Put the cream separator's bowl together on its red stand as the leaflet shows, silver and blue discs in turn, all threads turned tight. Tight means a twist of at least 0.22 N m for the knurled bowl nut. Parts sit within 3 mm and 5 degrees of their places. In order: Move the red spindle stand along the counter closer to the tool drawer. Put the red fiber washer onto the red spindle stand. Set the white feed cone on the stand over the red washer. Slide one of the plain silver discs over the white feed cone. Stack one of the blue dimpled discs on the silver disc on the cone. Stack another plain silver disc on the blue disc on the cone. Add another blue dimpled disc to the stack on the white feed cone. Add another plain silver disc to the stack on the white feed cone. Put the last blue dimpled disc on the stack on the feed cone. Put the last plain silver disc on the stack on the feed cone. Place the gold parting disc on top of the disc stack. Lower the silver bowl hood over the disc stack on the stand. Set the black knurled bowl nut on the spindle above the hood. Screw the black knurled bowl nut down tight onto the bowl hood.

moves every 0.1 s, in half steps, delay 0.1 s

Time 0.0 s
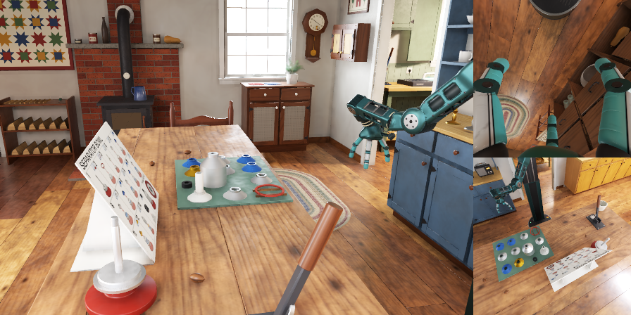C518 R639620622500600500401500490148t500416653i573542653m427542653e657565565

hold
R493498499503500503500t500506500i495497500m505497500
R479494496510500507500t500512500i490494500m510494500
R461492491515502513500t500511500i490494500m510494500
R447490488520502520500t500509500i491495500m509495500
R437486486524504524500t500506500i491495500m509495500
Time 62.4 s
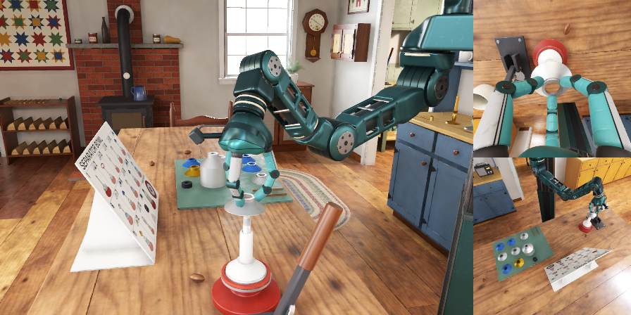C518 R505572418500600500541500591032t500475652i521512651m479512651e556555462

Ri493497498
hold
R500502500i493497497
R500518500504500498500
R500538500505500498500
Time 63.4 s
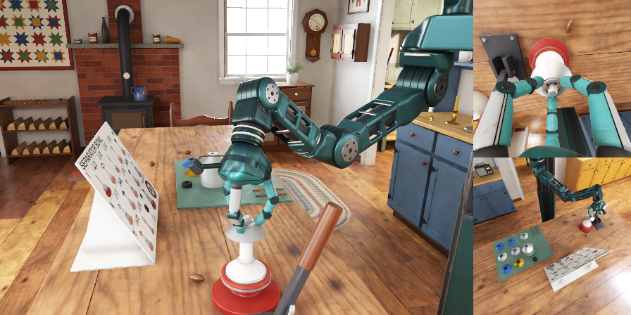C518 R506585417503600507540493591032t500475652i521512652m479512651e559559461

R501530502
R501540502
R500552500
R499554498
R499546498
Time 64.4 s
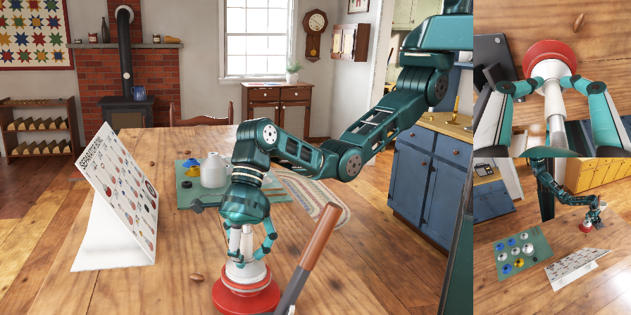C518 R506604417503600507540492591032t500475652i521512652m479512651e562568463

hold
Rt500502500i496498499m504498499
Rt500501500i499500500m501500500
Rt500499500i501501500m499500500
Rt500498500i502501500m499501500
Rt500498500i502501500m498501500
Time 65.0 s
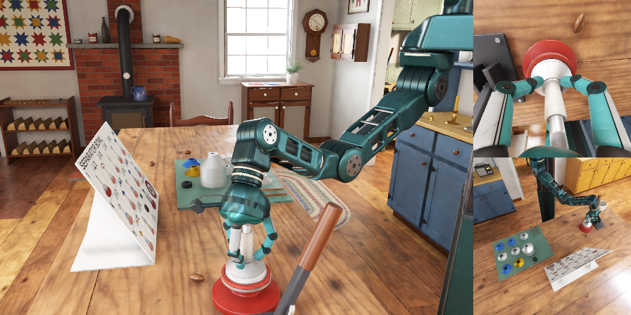C518 R506604417503600507540492591034t500474652i522513652m478513652e562569463

Rt500497500i502501500m497501500
Rt500491500i507504500m492505500
Rt500486500i512507500m487507500
Rt500484500i515509500m486508500
hold
Rm494503500
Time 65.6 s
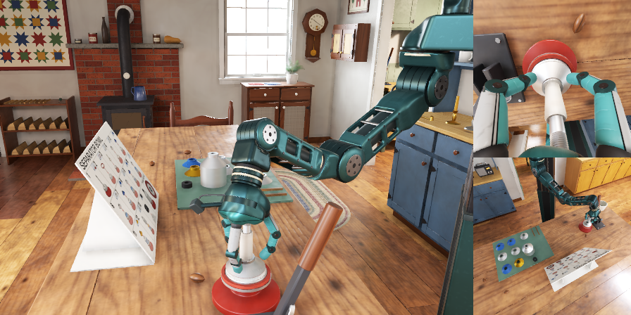C518 R506603417503600507540492591063t500459653i534519652m466520652e562568463

Rm497502501
R500498500
hold
R500488500
R500470500
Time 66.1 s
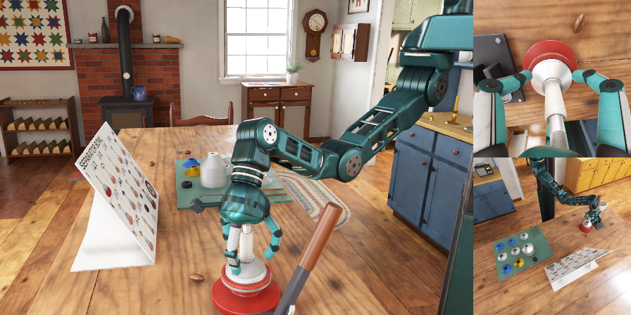C518 R506603417503600507540492591076t500454652i540523652m460523653e562568463

R500444500
R501424502498502501500
R507408497496502502500
R522402490495500502500
R539404480493494503500
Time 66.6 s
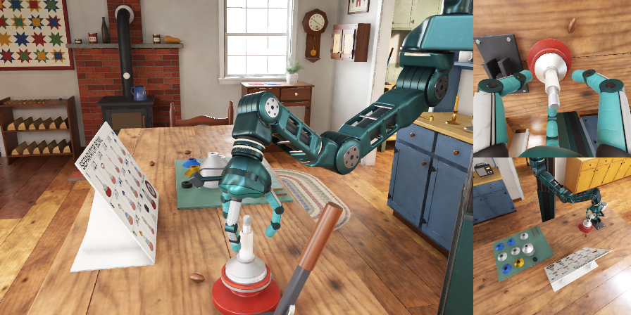C518 R506588417502600506541494591076t500454652i540523652m460523653e560562462

R555414471494492501500
R562428466496490500500
R560440467496490502500
R544462476498492501500
R520482491
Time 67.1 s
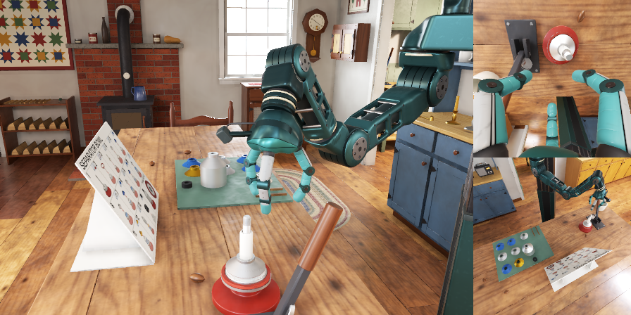C518 R519567410499600500534500594076t500454652i540523652m460523653e562556455

hold
hold
R498502501
hold
R502498499
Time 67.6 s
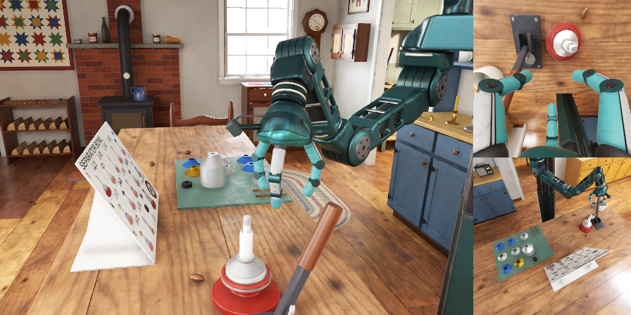C518 R522565409500600500533500594076t500454652i540523652m460523653e563555454

R500490500e500490500
R500474500e500474500
R500458500e498458501
R501448502e498450501
R501446502e497448499
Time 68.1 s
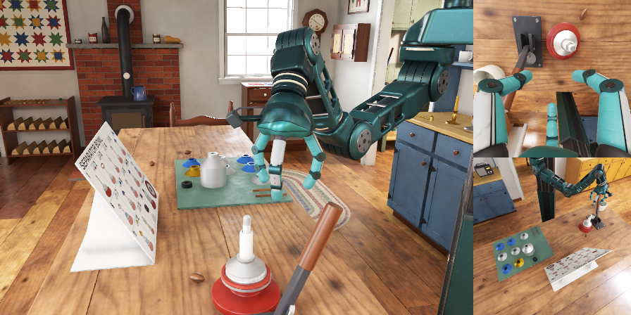C518 R522561408500600500533500594076t500454652i540523652m460523653e563550454

R500452500e498454501
R500464500e501462502
R500478500e502476504
hold
hold
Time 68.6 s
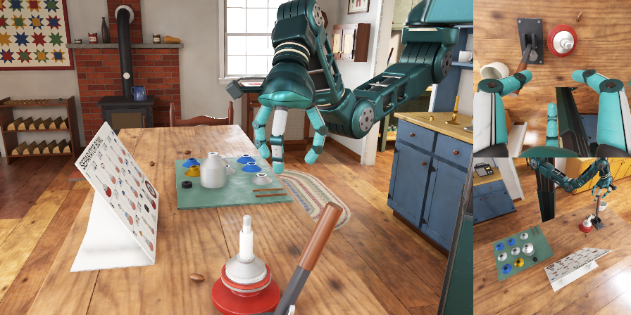C518 R522548408500600500533500594076t500454652i540523652m460523653e563539454

hold
hold
hold
B500500496
B500500486
B500500471
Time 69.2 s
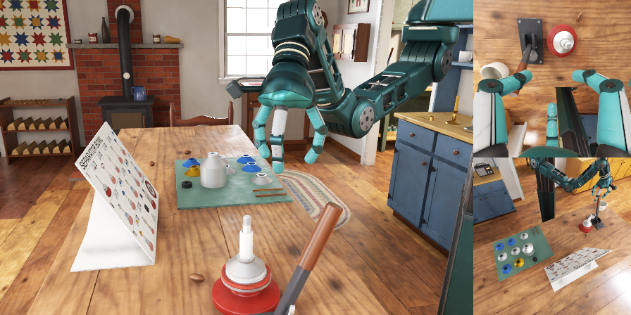C518 R522549409500600500533500594076t500454652i540523652m460523653e563539454

R497500503 B500500457
B500500446
B500500436
R500498504 B500500429
B500500424
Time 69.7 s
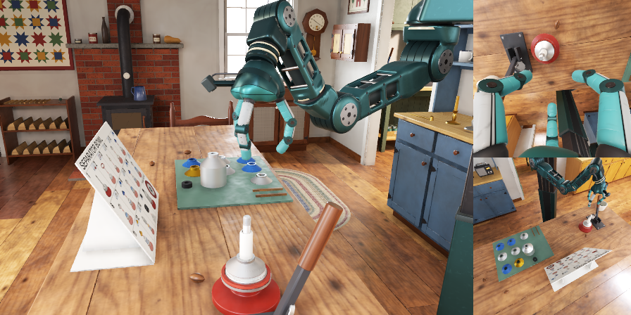C518 R509549430500600500548500588076t500454652i540523652m460523653e557539468

B500500423
B500500424
B500500427
B500500434
B500500443
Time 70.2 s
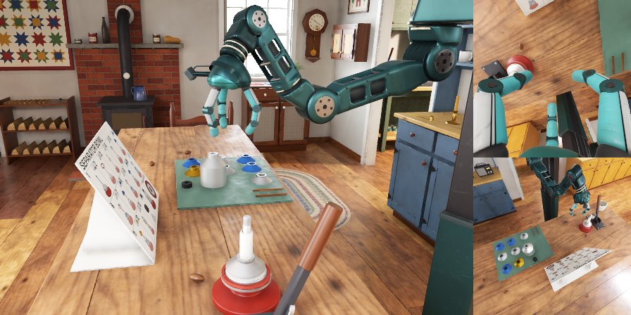C518 R496549469500600500570500571076t500454652i540523652m460523653e552539492

R501500497 B500500455
B500500468
R500500496 B500500482
hold
R500500496
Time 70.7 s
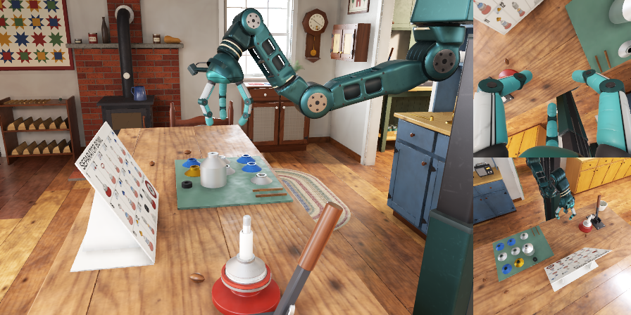C518 R494549491500600500580500560076t500454652i540523652m460523653e553539506

hold
hold
hold
hold
B502500499
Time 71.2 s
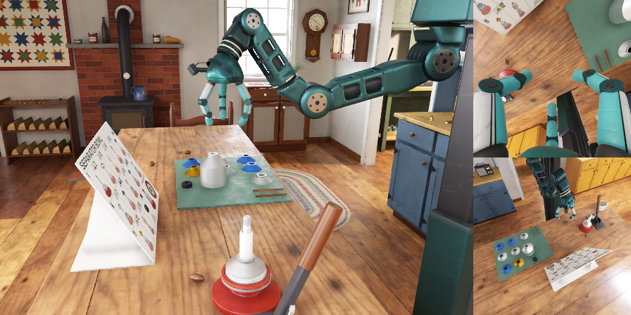C518 R494549491500600500580500560076t500454652i540523652m460523653e553539506

B508500496
B517500492
B528500487
B538499483
B546499479
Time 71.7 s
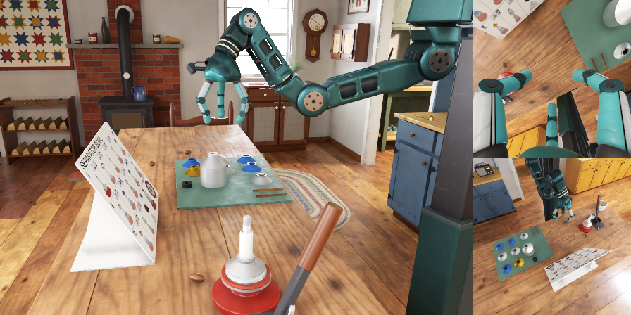C518 R491548498500600501581500559076t500454652i540523652m460523653e550539513

B553499477
R500500504 B560499474
B565498471
B568498469
B570498470
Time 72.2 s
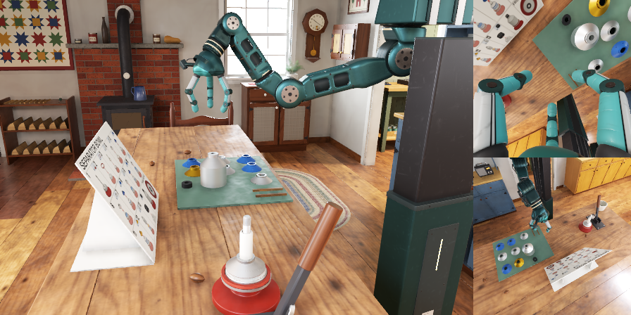C518 R481549534500600500585500552076t500454652i540523652m460523653e540539548

B571498469
B569498469
B567498470
B564498472
B558498475
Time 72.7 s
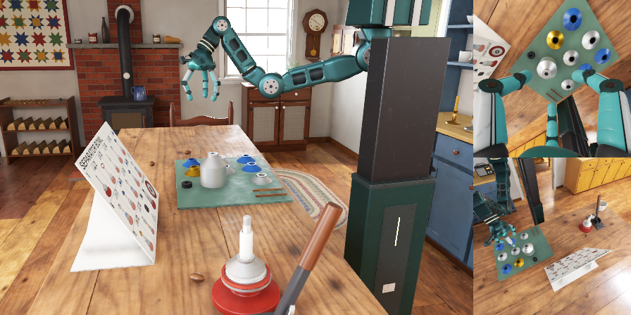C518 R472549587500600500591500542076t500454652i540523652m460523653e532539593

B551499478
B544499482
R500498491 B535499485
B526499489
B516500494
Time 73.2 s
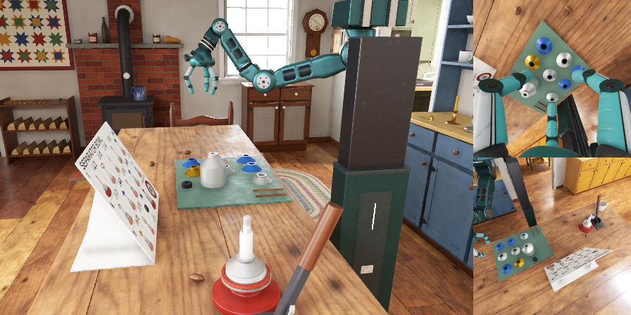C518 R469549627500600500594500534076t500454652i540523652m460523653e530539625

hold
hold
R499502494 B500500500
R495518493
R487540495
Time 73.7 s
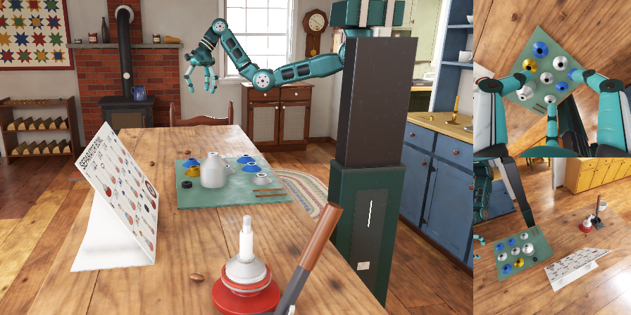C518 R469549633500600500595500532076t500454652i540523652m460523653e530539630

R477566493500498500500
R470582487
R470596482500498500500
R470604482
R474608485
